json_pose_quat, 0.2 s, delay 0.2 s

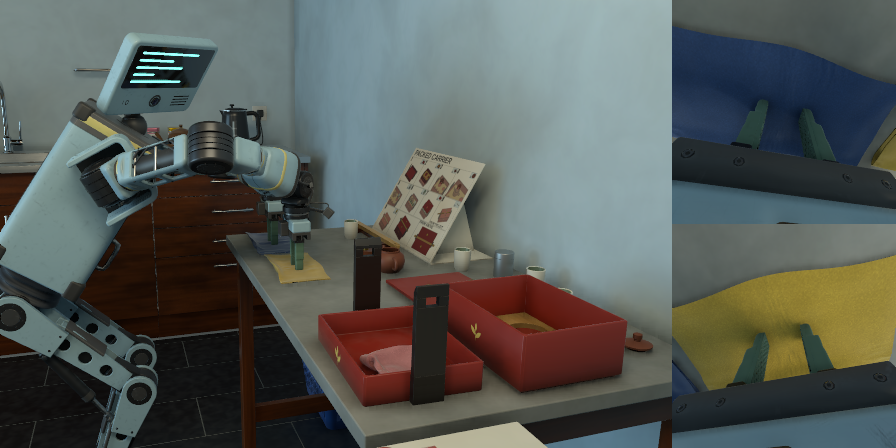R 534 -300 14, 1 0 -100, 1 -100 0, 39. L 522 -31 14, 0 0 -100, 2 -100 0, 38. Base. Camera 174 -1858 479, 28 93 -22, 96 -28 1
{"right": {"position": [0.534, -0.300, 0.014], "rotation": [0.001, 1.000, 0.005, 0.003], "gripper": 0.039}, "left": {"position": [0.522, -0.031, 0.014], "rotation": [0.001, 1.000, 0.008, 0.000], "gripper": 0.038}, "base": [0.000, 0.000, 0.000]}

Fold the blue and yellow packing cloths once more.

{"right": {"position": [0.534, -0.300, 0.012], "rotation": [0.001, 1.000, 0.005, 0.002], "gripper": 0.031}, "left": {"position": [0.523, -0.031, 0.012], "rotation": [-0.003, 1.000, 0.008, -0.003], "gripper": 0.031}}
